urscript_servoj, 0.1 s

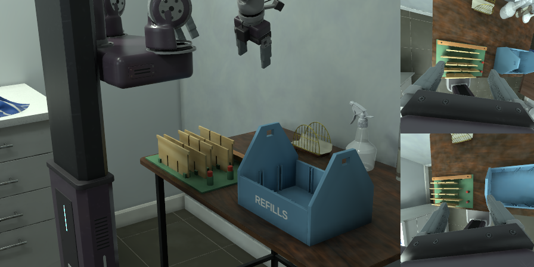R joints 27 -6 32 134 71 28 82, 322 -210 440, 34 33 -88, 13 -94 -30, 82. L joints 21 2 31 116 47 31 112, 389 226 447, 26 -31 -91, -13 -95 28, 94. Torso joints 922. Base. Camera -675 -1377 701, 54 79 -30, 82 -57 -3
servoj([0.4687, -0.1126, 0.5663, 2.3407, 1.2435, 0.4910, 1.4390]) # right
rq_move(34) # right
servoj([0.3731, 0.0409, 0.5380, 2.0294, 0.8285, 0.5452, 1.9574]) # left
rq_move(0) # left
set_torso([0.922])
set_base([0.000, 0.000, 0.0000])

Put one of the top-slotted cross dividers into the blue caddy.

servoj([0.3361, -0.0755, 0.7330, 2.2507, 1.5528, 0.4951, 1.0712]) # right
rq_move(50) # right
servoj([0.5440, 0.0566, 0.5001, 2.0473, 0.7562, 0.6074, 1.8630]) # left
set_torso([0.919])
set_base([0.000, 0.000, 0.0002])
